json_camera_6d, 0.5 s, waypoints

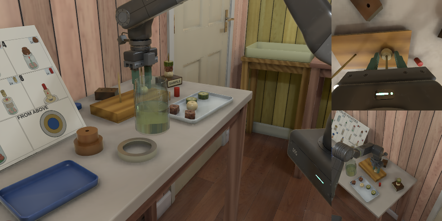R -75 -77 975, 2 93 36, 61 -30 74, 44. Camera 340, -2 -93 -37
{"arm": {"position": [-0.075, -0.077, 0.975], "rotation": [-0.795, -0.205, 0.571, 0.606, -0.301, 0.736], "gripper": 0.044}}

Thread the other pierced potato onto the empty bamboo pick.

{"arm": {"position": [-0.066, -0.093, 0.962], "rotation": [-0.790, -0.212, 0.576, 0.613, -0.304, 0.729], "gripper": 0.044}}
